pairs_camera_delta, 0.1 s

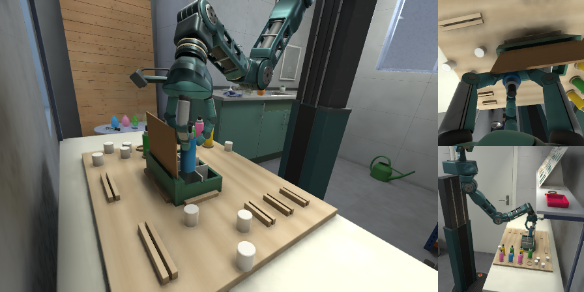R -66 -12 429, -8 93 36, 6 -35 93, 27, tips 0 -20 151, 19 11 152, -20 12 152. Base. Camera 1158, 8 -93 -35

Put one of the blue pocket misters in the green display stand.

position x=+0 y=+1 z=+0 rotation rx=-0.3 ry=-0.1 rz=+0.1 grip=-14 thumb thumb_x=+0 thumb_y=+12 thumb_z=-6 index index_x=-18 index_y=-10 index_z=-10 middle middle_x=+18 middle_y=-10 middle_z=-10
